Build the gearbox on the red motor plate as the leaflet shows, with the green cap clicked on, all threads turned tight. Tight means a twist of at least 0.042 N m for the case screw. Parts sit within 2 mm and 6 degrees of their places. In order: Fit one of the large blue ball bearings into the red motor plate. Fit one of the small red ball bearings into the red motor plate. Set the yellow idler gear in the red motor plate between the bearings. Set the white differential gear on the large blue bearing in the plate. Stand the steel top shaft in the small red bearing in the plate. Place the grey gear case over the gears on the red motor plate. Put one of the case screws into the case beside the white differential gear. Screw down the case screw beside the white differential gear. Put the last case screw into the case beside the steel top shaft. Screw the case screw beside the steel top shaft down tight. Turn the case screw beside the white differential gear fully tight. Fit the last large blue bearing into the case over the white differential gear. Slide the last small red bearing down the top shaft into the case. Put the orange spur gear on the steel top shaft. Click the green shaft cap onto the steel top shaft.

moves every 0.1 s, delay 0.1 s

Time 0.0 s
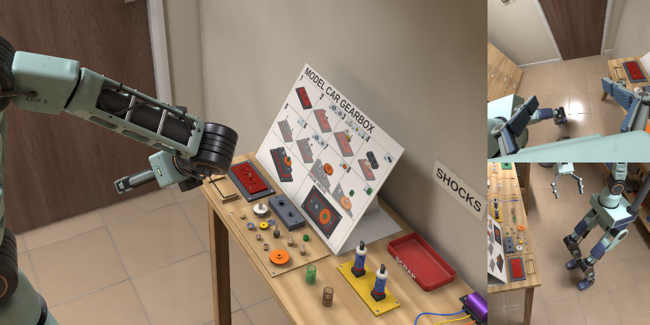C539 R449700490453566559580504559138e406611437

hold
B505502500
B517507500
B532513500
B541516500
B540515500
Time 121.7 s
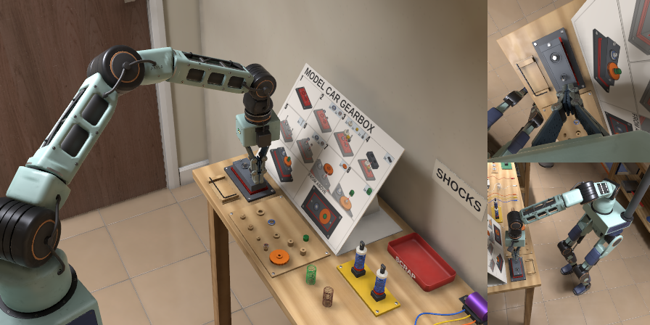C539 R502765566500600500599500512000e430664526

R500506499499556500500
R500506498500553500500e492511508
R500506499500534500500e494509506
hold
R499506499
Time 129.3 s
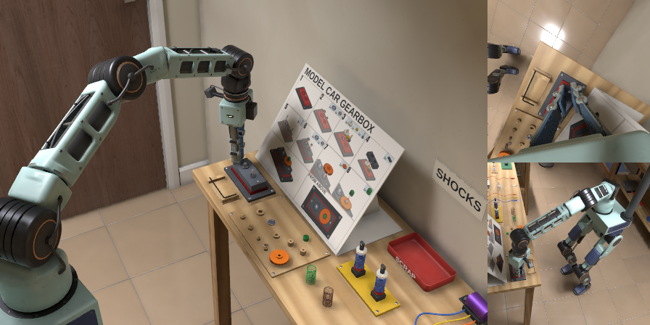C539 R488765589501600499532501595012e430670529

hold
R501502500500500500488
hold
hold
hold
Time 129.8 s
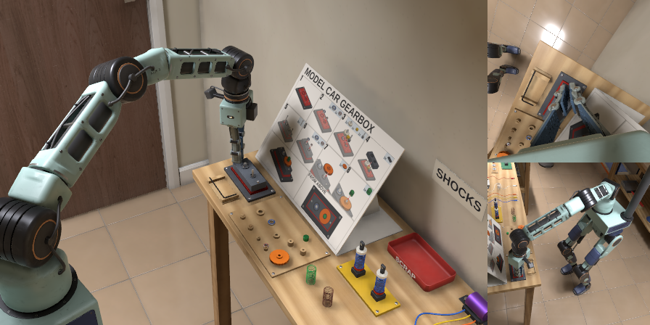C539 R488765589500600499531501595006e430670529

R500501500500502500500
R500501501500508500500
R501501501500515500500
R501501501500518500500
R501501501500518500500
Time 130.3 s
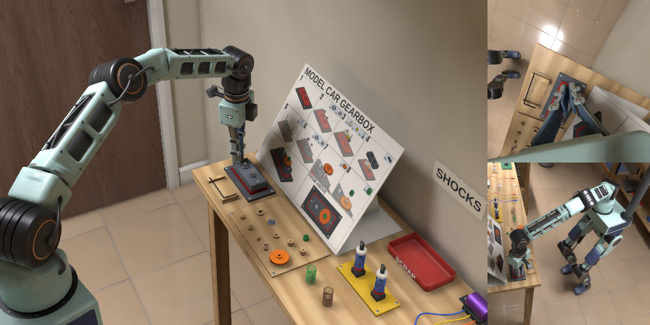C539 R489765589500600499545501589005e430671529

R501501501500519500500
R501501501500519500500
R501501501500519500500
R501501501500518500500
R501501501500513500500
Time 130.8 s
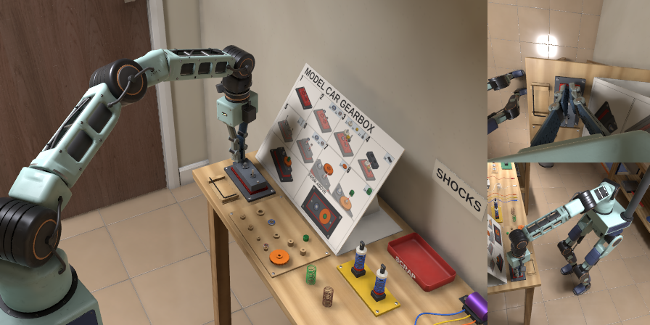C539 R489765590500600499573501568005e430673530

R501501501500508500500
R501501501500507500500
R501501501500507500500
R501501501500506500500
R501501501500506500500
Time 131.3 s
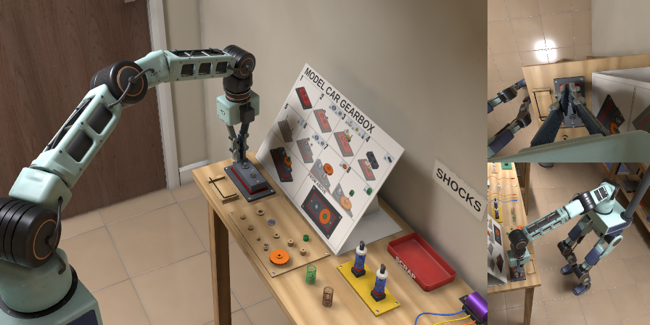C539 R489765590500600498583501556006e430674530

R501501501501506500500
R501501501501506500500
R501501501500506500500
R501501501500507500500
R501501501500507500500
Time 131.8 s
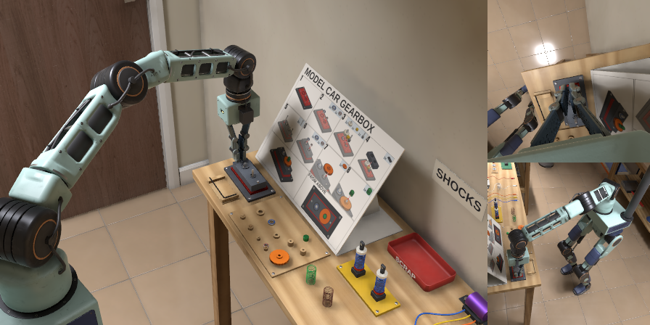C539 R490765590500600499588501547006e430674530

R501501500500506499500
R501501500500506499500
R501501500500506500500
R501501501500506500500
R501501500500506500500
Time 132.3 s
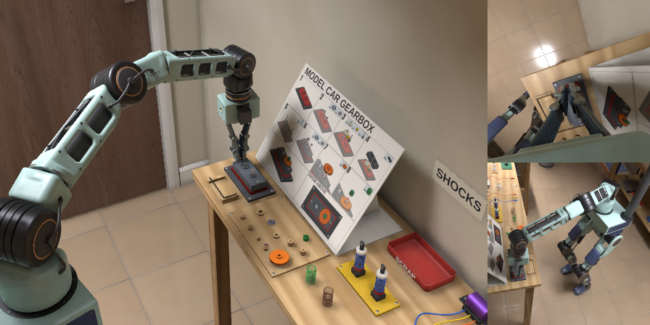C539 R490765590500600499594500535006e430675530

R501501501501506500500
R501501501501507500500
R501501501500512500500
R502501501500516500500
R502501500500518500500
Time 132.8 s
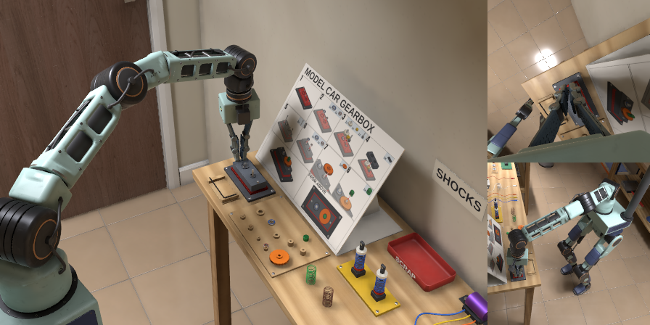C539 R490765590500600499599500516005e430675530

R502502500500518500500
R502502500500518500500
R502502500500518499500
R502502500500518499500
R502502500500518500500e498506503
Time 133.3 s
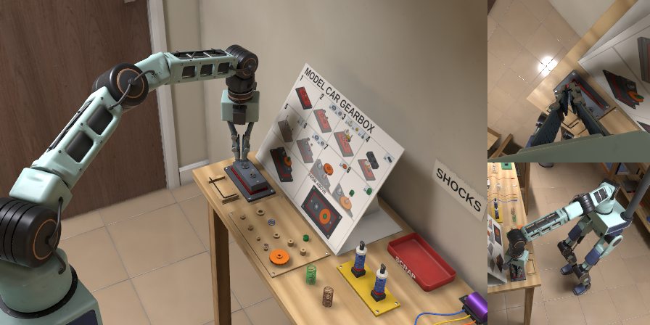C539 R491765590500600499599500486005e430676531

R502502500500514500500
R500501500500494499500e500497500
hold
hold
hold
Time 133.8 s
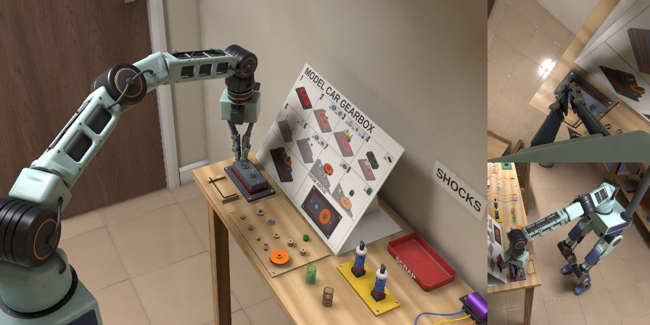C539 R491765590501600499598499481005e429676531

hold
R501501500500506500500
R502501500500512501500
R502502499500515501500
R502502499500515500500
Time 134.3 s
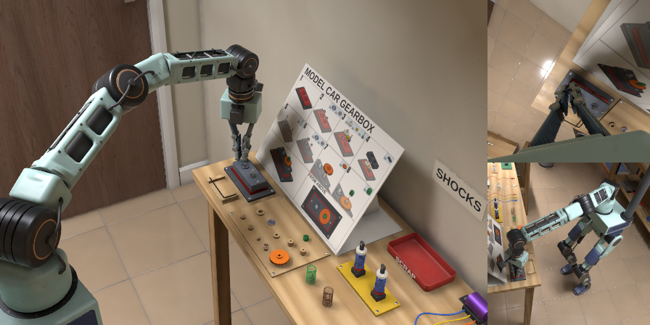C539 R491765590499600499595500468005e430677530

R501502500500509499500
R501502500
R501502500500501500500
hold
R501502500500497500510
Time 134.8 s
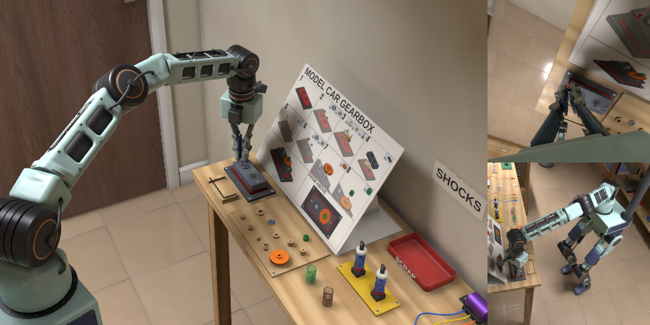C539 R491765590500600499592500460005e430677531

R499501500500477500506
R497501500500456500500
R496501501500447500500
R495501500500446500500
R495501499500445500500
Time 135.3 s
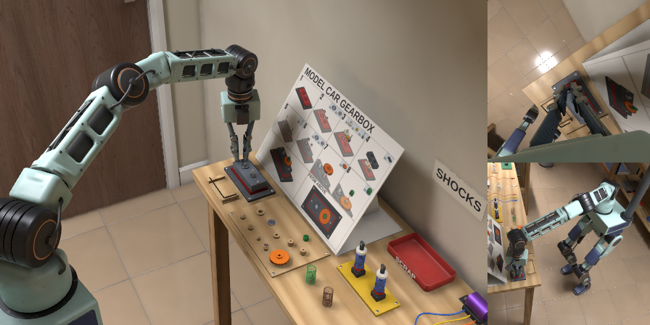C539 R490765590500600499594500533012e430674530

R496501499500445500500
R497501498500445500500
R498502497500449500500
R499502497499469500500
R501502498499489500500
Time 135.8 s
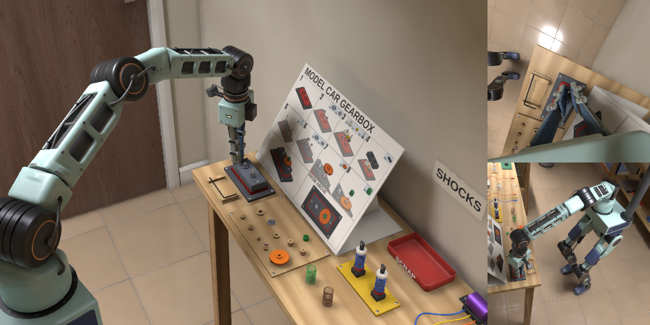C539 R488765589501600499533501594012e431669528

R501502499e499503502
Re498502502
R501502499500501500500
hold
R501502499500501500494
